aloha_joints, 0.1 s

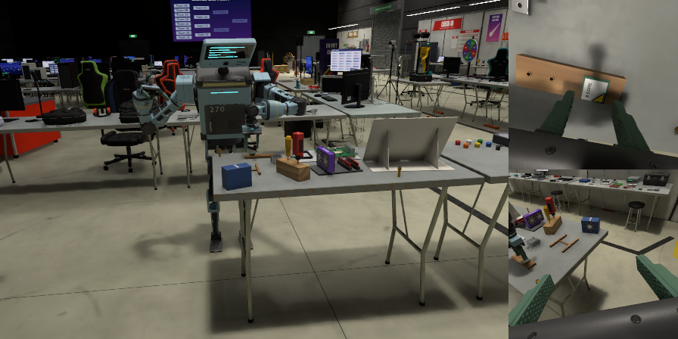R joints 16 46 70 141 -74 88 -15, 319 -388 356, 78 50 -36, 59 -79 18, 110. L joints 97 38 -84 116 -105 91 76, 425 136 69, 0 -1 -100, -2 -100 1, 50. Torso joints 424. Base. Camera 2566 -87 611, -95 10 -30, 12 99 -2
[1.700, 0.656, -1.470, 2.022, -1.825, 1.588, 1.326, 0.45, 0.274, 0.801, 1.219, 2.465, -1.285, 1.539, -0.260, 1.00, 0.424, 0.000, 0.000, 0.000]

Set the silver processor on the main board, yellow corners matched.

[1.687, 0.652, -1.477, 2.007, -1.841, 1.576, 1.316, 0.46, 0.274, 0.802, 1.219, 2.464, -1.285, 1.539, -0.260, 1.00, 0.424, 0.000, 0.000, 0.000]
